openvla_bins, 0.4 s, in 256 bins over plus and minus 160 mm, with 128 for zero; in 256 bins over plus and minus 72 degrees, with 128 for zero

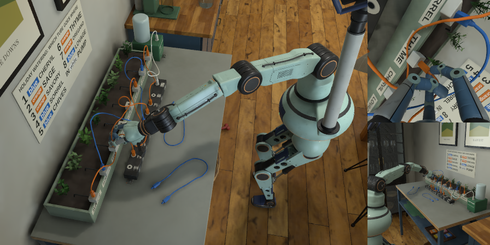R -284 75 1372, -84 33 42, -54 -51 -67, 16, tips 0 27 104, 8 7 142, -8 7 143. Base. Camera 2072, 1 -64 -77

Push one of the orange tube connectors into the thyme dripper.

128 128 129 128 128 128 6 128 128 129 128 128 128 128 128 128 128 128 128
